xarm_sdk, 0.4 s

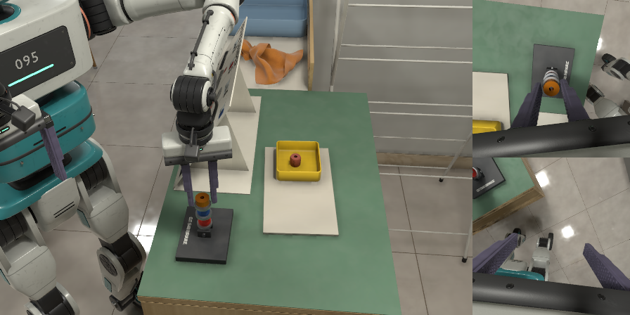R 338 -158 278, 0 0 -100, 0 -100 0, 128. L 469 129 130, 0 0 -100, -64 -77 0, 37. Base. Camera 1024 -371 892, -50 55 -66, 75 66 -2
right.set_servo_cartesian([337.5, -157.9, 277.9, 180.0, 0.0, 0.0])
right.set_gripper_position(850)
left.set_servo_cartesian([469.4, 128.8, 129.7, -179.9, 0.0, -40.1])
left.set_gripper_position(243)
base.move(0.0, 0.0, 0.0)

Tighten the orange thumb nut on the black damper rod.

right.set_servo_cartesian([337.5, -157.9, 277.7, 180.0, 0.0, 0.0])
left.set_servo_cartesian([469.8, 129.2, 130.1, -179.9, -0.1, 11.4])
base.move(-0.2, 0.1, 0.0)
